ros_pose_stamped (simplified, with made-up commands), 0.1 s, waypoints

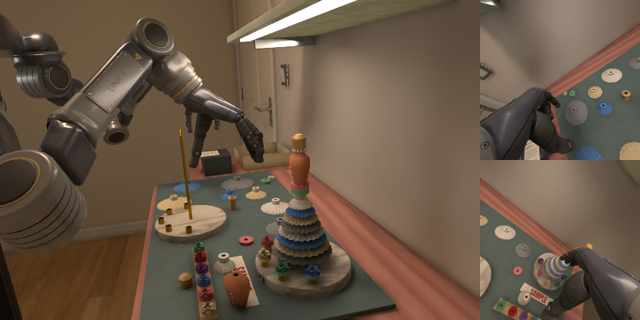R 499 -197 1079, 0 0 -100, 100 0 0, 96, tips 15 -12 123, 21 106 124, 4 106 125, -13 107 122, -28 104 102. L 499 275 1062, 1 -6 -100, -100 -2 0, 48, tips 15 -2 124, 15 -87 125, 6 -43 75, -10 -40 66, -22 -39 59. Base. Camera 422 -805 1245, 16 95 -27, 98 -19 -7
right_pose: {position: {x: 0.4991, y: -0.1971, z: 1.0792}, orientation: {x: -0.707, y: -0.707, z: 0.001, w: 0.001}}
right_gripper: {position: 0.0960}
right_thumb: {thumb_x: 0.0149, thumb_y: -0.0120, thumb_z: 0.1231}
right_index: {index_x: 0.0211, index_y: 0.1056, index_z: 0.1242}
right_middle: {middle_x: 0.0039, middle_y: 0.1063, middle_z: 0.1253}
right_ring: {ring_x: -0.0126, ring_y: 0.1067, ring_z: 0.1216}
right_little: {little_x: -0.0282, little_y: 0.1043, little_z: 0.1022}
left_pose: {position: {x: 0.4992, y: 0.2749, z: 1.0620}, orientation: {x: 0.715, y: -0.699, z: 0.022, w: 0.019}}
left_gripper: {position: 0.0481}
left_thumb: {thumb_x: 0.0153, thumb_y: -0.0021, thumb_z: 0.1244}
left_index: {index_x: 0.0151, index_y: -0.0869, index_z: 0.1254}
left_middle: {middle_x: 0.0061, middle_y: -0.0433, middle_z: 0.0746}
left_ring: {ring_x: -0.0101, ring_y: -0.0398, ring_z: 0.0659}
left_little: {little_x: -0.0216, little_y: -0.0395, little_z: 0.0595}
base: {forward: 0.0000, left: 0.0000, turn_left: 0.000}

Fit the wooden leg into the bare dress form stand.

right_pose: {position: {x: 0.4995, y: -0.1969, z: 1.0790}, orientation: {x: -0.707, y: -0.707, z: 0.000, w: 0.001}}
left_pose: {position: {x: 0.5049, y: 0.2468, z: 1.0384}, orientation: {x: 0.723, y: -0.688, z: 0.052, w: 0.043}}
left_gripper: {position: 0.0309}
left_thumb: {thumb_x: 0.0153, thumb_y: -0.0151, thumb_z: 0.1244}
left_index: {index_x: 0.0151, index_y: -0.0749, index_z: 0.1254}
left_middle: {middle_x: 0.0061, middle_y: -0.0437, middle_z: 0.0747}
left_ring: {ring_x: -0.0101, ring_y: -0.0398, ring_z: 0.0656}
left_little: {little_x: -0.0214, little_y: -0.0395, little_z: 0.0594}
base: {forward: 0.0007, left: 0.0003, turn_left: 0.000}
